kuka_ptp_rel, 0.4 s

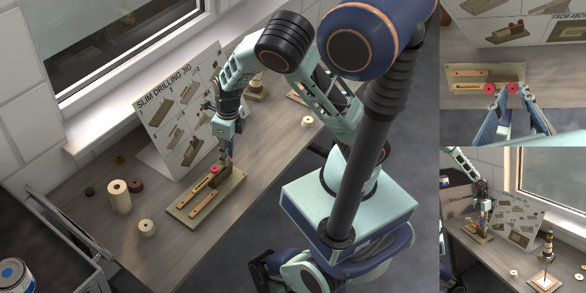R joints -71 33 -48 129 44 36 135, 349 179 108, 0 0 -100, 57 -82 0, 26. Torso joints 343. Base. Camera -426 661 1135, 59 -35 -73, -51 -86 0

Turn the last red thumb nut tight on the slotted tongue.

PTP_REL {A1 -1.60, A2 1.34, A3 -2.02, A4 -0.40, A5 1.50, A6 1.34, A7 8.13}
GRIP(16.3)
